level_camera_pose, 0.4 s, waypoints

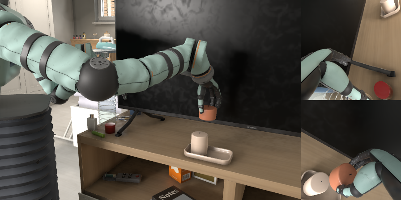R 181 227 763, 0 100 0, 76 0 65, 46, tips 13 11 104, 18 70 106, 3 69 105. L -150 247 974, 0 100 0, -95 0 -30, 81, tips 13 10 103, 18 -89 104, 3 -89 105. Camera 390, 0 25 97, 100 0 0
R545557441500600500576500565046t500500500i500500500m500500500 L462562493500600500405500470081t500500500i500500500m500500500

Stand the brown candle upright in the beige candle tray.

R555572436500600500577500564031t502529493i499483498m501489498 L462562494500600500405500470081
